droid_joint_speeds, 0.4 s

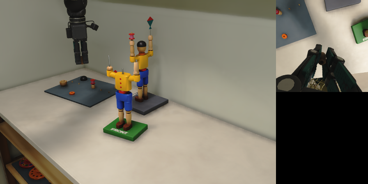R joints 152 16 6 107 -22 -48 55, 709 -277 248, 0 1 -100, -66 -75 -1, 14. Torso joints 580. Base. Camera -172 -1106 598, 78 49 -39, 52 -85 -3

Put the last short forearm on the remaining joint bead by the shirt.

[0.31, 0.26, -0.25, -0.02, -0.12, -0.27, -0.25, 0.93, 0.001, 0.000, 0.000, 0.000]
